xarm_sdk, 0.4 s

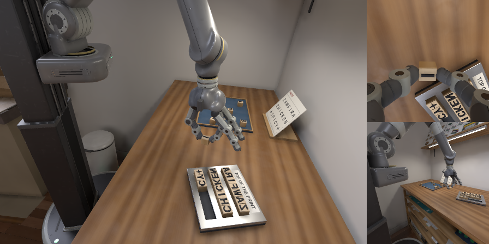R 484 -289 93, 7 -5 -100, 80 -59 9, 22, tips 0 -24 176, 30 111 168, 0 21 178, -30 111 167. Base. Camera 282 -809 484, 19 83 -53, 98 -20 5
arm.set_servo_cartesian([484.3, -288.6, 93.0, 174.8, -0.1, 53.5])
arm.set_gripper_position(124)
arm.move_thumb(0.0, -24.1, 176.0)
arm.move_index(30.3, 111.0, 167.9)
arm.move_middle(0.0, 21.5, 178.4)
arm.move_ring(-30.3, 111.0, 167.4)
base.move(0.0, 0.0, 0.0)

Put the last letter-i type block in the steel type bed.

arm.set_servo_cartesian([450.2, -401.1, 93.8, 173.6, -0.3, 75.0])
arm.set_gripper_position(41)
arm.move_thumb(0.0, -20.5, 175.0)
arm.move_index(30.3, 111.4, 167.5)
arm.move_middle(0.0, 16.0, 177.2)
arm.move_ring(-30.3, 110.4, 167.7)
base.move(0.1, 0.0, 0.0)
